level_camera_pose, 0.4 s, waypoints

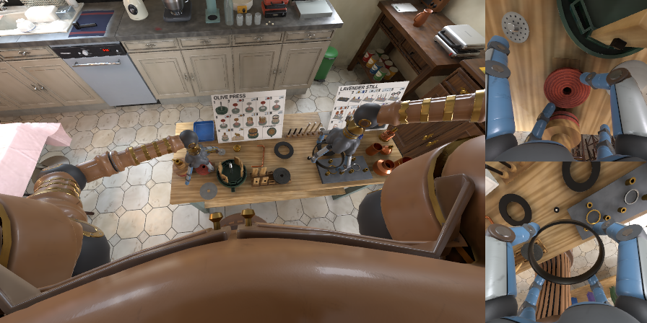R 417 721 372, 0 100 0, 37 0 -93, 140, tips 0 -79 180, 79 0 179, 0 80 179, -80 0 179. L -234 897 392, 0 100 0, 83 0 -56, 79, tips 0 50 178, 132 0 168, -1 -48 178, -133 0 168. Base. Camera 1742, 0 91 42, 100 0 0
R604680343500600500537500407140t500500500i500500500m500500500r500500500 L441724348500600500583500444079t500500500i500500500m500500500r500500500 B500500500

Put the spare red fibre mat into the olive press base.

R604680343500600500537500407125t499518499i467503496m498463496r538505495 L446707347500600500575500434064t500489497i490500506m501516495r501500500
